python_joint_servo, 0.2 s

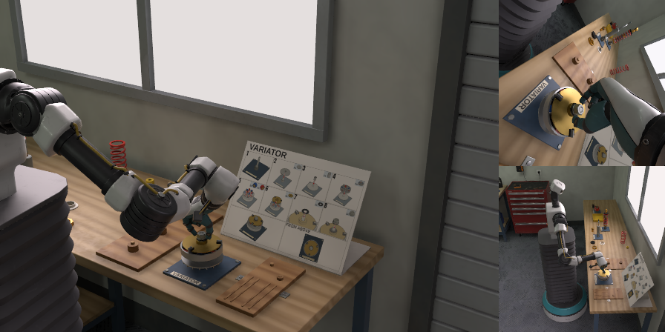R joints -10 57 105 90 -64 -88, 371 -370 117, 31 -2 -95, 7 100 0, 19, tips 15 23 124, 15 70 126, 6 43 74, -10 41 66, -22 39 60. Torso joints 439. Base. Camera -1043 -1230 1028, 82 41 -40, 45 -89 0
arm.servo_j([-0.182, 1.001, 1.837, 1.569, -1.119, -1.540])
arm.gripper.move(0.019)
arm.move_thumb(0.015, 0.023, 0.124)
arm.move_index(0.015, 0.070, 0.126)
arm.move_middle(0.006, 0.043, 0.074)
arm.move_ring(-0.010, 0.041, 0.066)
arm.move_little(-0.022, 0.039, 0.060)
torso.move(0.439)
base.move(0.000, 0.000, 0.000)

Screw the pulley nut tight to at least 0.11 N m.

arm.servo_j([-0.178, 0.996, 1.834, 1.564, -1.123, -1.536])
arm.gripper.move(0.017)
arm.move_thumb(0.015, 0.026, 0.124)
arm.move_index(0.015, 0.067, 0.126)
arm.move_middle(0.006, 0.044, 0.074)
arm.move_little(-0.021, 0.039, 0.059)
